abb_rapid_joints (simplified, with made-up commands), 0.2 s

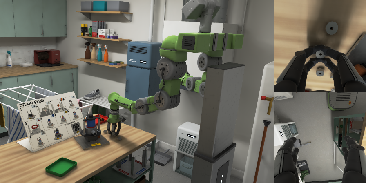R joints 27 -13 90 35 122 145 5, 465 -394 209, 0 0 -100, 0 100 0, 126, tips 18 -74 147, 18 74 147, -18 74 147, -18 -74 147. L joints -6 5 46 38 145 108 71, 551 145 16, 0 0 -100, -16 99 0, 0, tips 20 3 146, 18 -3 145, -18 -2 145, -18 3 145. Torso joints 847. Base. Camera -624 1213 759, 65 -71 -26, -73 -68 5
T_ROB_R: MoveAbsJ [27.1,-13.5,89.6,35.2,122.3,145.0,5.1], v10, fine, tool0;
T_ROB_R: g_MoveTo 126.1;
T_ROB_R: Set_thumb [18.4,-73.8,146.7];
T_ROB_R: Set_index [18.4,73.6,146.7];
T_ROB_R: Set_middle [-18.4,73.6,146.7];
T_ROB_R: Set_ring [-18.4,-73.6,146.7];
T_ROB_L: MoveAbsJ [-6.4,4.7,46.5,38.0,145.2,108.3,70.8], v10, fine, tool0;
T_ROB_L: g_MoveTo 0.0;
T_ROB_L: Set_thumb [19.7,3.1,145.5];
T_ROB_L: Set_index [18.4,-3.0,145.4];
T_ROB_L: Set_middle [-18.4,-2.5,145.0];
T_ROB_L: Set_ring [-18.4,3.2,145.3];
Set_torso [847.5];
Set_base [0.0,0.0,0.0];

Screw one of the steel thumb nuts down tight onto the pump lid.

T_ROB_R: MoveAbsJ [27.2,-13.5,89.7,35.2,122.3,145.0,5.1], v10, fine, tool0;
T_ROB_L: MoveAbsJ [-6.4,4.1,48.1,38.7,143.9,110.7,71.8], v60, fine, tool0;
T_ROB_L: Set_thumb [18.8,-6.5,141.0];
T_ROB_L: Set_index [18.4,11.8,137.4];
T_ROB_L: Set_middle [-18.4,10.8,138.1];
T_ROB_L: Set_ring [-18.4,-10.9,138.1];
Set_base [0.0,-0.2,0.0];
